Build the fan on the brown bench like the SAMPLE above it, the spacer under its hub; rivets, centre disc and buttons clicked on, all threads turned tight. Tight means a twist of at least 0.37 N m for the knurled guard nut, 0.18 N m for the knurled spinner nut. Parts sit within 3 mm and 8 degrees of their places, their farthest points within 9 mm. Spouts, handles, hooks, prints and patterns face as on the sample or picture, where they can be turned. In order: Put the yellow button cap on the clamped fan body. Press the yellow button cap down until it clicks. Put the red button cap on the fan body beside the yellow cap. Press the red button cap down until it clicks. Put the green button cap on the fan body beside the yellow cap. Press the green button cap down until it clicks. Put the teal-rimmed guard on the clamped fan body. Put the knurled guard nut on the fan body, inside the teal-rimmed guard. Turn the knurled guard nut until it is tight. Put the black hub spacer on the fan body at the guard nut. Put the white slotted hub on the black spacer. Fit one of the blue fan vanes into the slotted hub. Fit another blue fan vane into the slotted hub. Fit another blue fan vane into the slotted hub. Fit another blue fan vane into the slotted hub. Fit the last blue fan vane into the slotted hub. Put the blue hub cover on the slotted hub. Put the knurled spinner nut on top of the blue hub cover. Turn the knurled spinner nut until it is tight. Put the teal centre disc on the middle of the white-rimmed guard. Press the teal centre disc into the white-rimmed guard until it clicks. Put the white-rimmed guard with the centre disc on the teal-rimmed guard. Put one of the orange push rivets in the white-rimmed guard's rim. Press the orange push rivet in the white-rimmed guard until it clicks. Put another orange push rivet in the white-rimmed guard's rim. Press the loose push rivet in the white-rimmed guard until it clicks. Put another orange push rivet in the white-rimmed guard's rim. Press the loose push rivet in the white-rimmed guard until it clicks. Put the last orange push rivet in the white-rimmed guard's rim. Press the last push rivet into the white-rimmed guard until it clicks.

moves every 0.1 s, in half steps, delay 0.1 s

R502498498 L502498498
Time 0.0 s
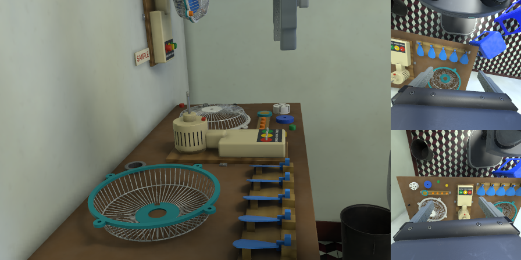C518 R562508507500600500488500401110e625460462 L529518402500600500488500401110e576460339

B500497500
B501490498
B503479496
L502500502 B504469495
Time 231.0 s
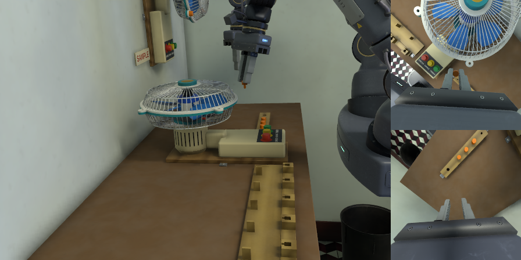C518 R532558585500600500422500438028e605472578 L524553517475596487453500588014e555473453

L429444453500492500500
L419456452500492500500
L413470451500494500500
L411486450500494502500
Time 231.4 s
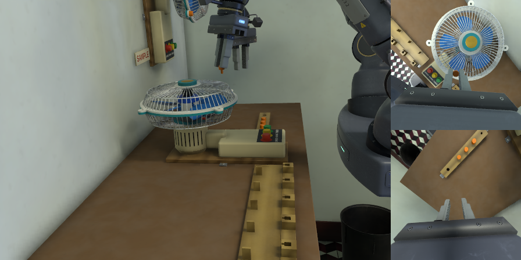C518 R532558585500600500422500438028e605472578 L508542507477596485448501585014e553472446

L407496452500494502500
L408502454500494500500
L406506454500494500500
L406508454500494502500
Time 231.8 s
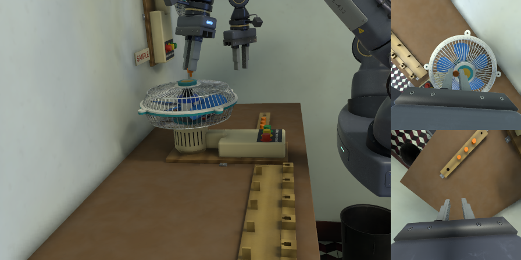C518 R532558585500600500422500438028e606472578 L484542496478596484443501582014e545478444

L406510456500494502500
L410514458500494502500
L418532470500494502500
L432546482
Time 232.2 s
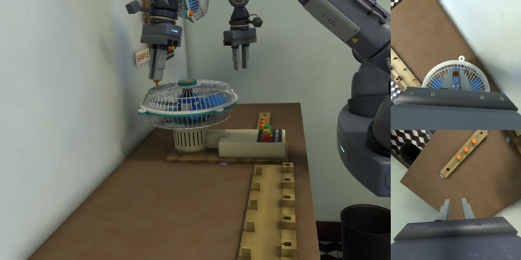C518 R532558585500600500422500438028e606472578 L466545488478596482440501580014e539485445

L459544493500496502500
L480534501
L494518501
hold
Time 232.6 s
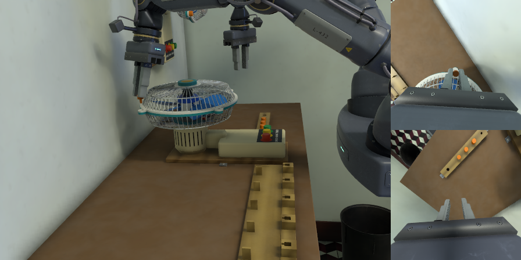C518 R532558585500600500422500438028e606472578 L458554487478596482438501578014e533494449

L502498498
hold
L502500498
L503506496
L505512497
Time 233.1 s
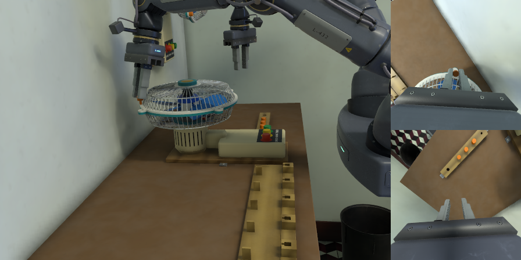C518 R532558585500600500422500438028e606472578 L458554487478596482438501578014e532494449

L503516496500500502500
L502516498e493508495
L502512498
L502510498
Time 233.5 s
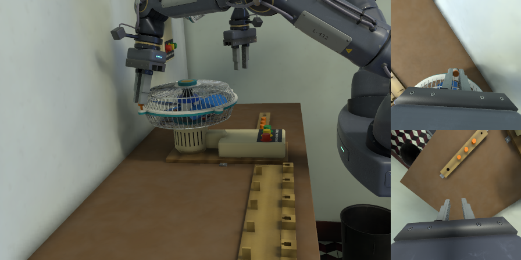C518 R532558585500600500422500438028e606472578 L458558487478596481438501578014e532495448

L500510498
L500506498
L502502498
hold
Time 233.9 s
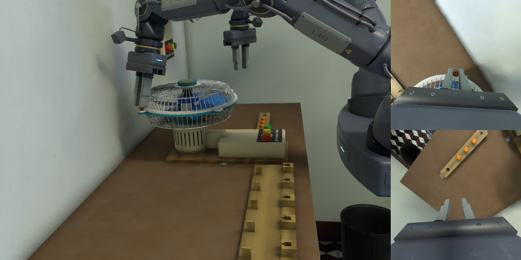C518 R532558585500600500422500438028e606472578 L458560487478596481438501578014e531495448

hold
L502498498500500500510
L502498498500500500509
hold
hold
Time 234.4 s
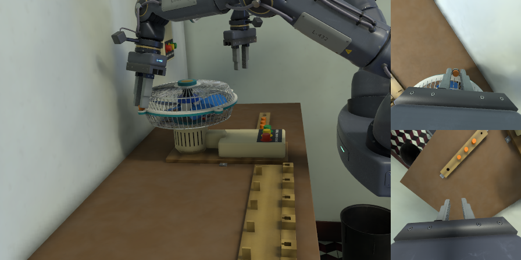C518 R532558585500600500422500438028e606472578 L458560487477596481438501578024e531495448

L500496498
L499488496
L497482493
L499486496
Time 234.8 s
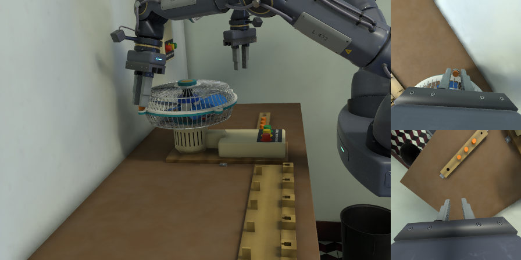C518 R532558585500600500422500438028e606472578 L457558486477596481438501578023e531495448

L500494498
hold
hold
L503498496500500500477
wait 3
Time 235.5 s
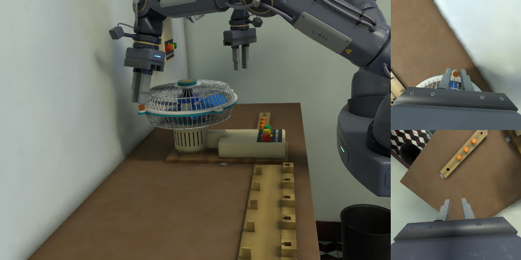C518 R532558585500600500422500438028e606472578 L457557486478596481438501579023e531495448

hold
hold
hold
L502502498
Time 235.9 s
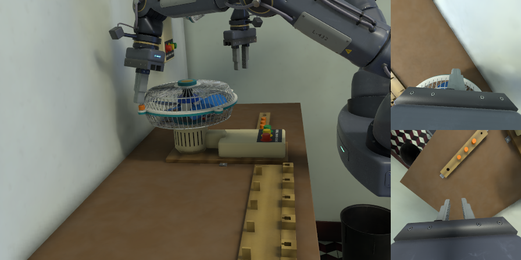C518 R532558585500600500422500438028e606472578 L457557486478596481438501579000e531495448

L502506498
L500504498
hold
hold
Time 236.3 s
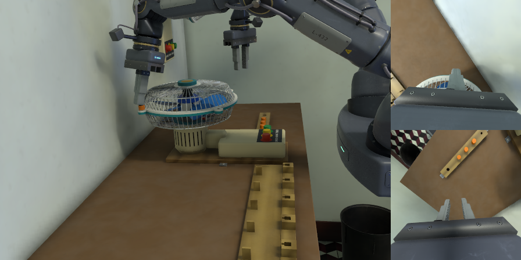C518 R532558585500600500422500438028e606472578 L457558486478596481438501579000e531495448

hold
hold
L502510498
L503520496
L501526496500500498500
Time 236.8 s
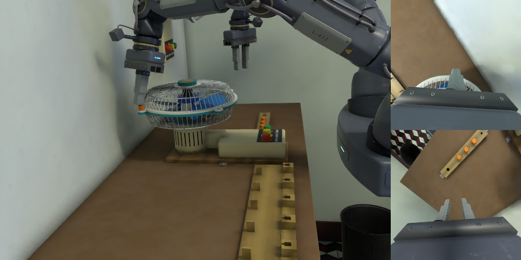C518 R532558585500600500422500438028e606472578 L457558486477596481438501578000e531495448

L501532496
L501538496499500496500
L501542496
L501546494
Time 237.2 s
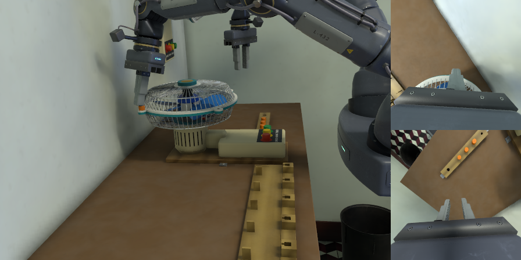C518 R532558585500600500422500438028e605472578 L457558486477596482438500578000e531496448

hold
L501536496
L501524496
L502512498500500498500
